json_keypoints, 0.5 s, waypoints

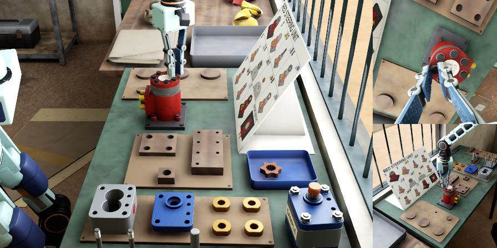R 515 56 970, -1 1 -100, -91 -42 0, 15. Base. Camera 314 -1095 1527, 16 83 -53, 98 -21 -2
{"arm": {"points": [515.9, 54.9, 1090.0, 531.0, 63.4, 970.0, 499.5, 49.0, 970.0]}, "base": [0.0, 0.0, 0.000]}

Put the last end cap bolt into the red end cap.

{"arm": {"points": [516.7, 57.3, 1090.0, 535.8, 61.1, 970.0, 497.2, 54.3, 970.0]}, "base": [-0.1, 0.1, 0.000]}
